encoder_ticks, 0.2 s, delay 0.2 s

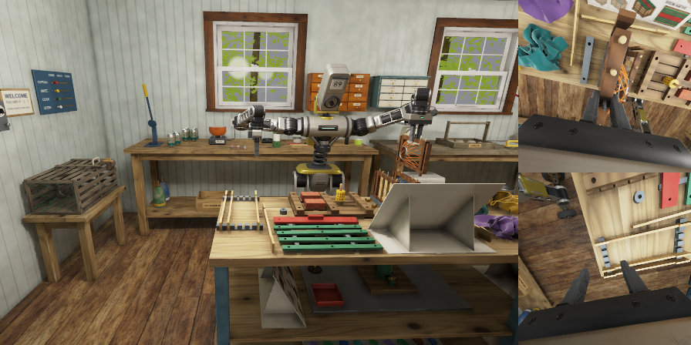R joints 122 84 -103 105 -82 107 -69, 358 -429 1092, 0 -1 -100, 100 2 0, 56. L joints 132 56 -111 87 -68 106 30, 437 341 1183, 0 0 -100, 2 -100 0, 19. Torso joints 436. Base. Camera 1784 -455 1403, -96 3 -28, 2 100 1
3436,2999,873,3248,1116,3265,1267,56,3552,2689,783,3035,1274,3253,2394,19,436,0,0,2048

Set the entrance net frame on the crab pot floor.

3435,2999,872,3247,1116,3264,1267,56,3528,2532,807,3069,1353,3177,2569,0,437,0,0,2048
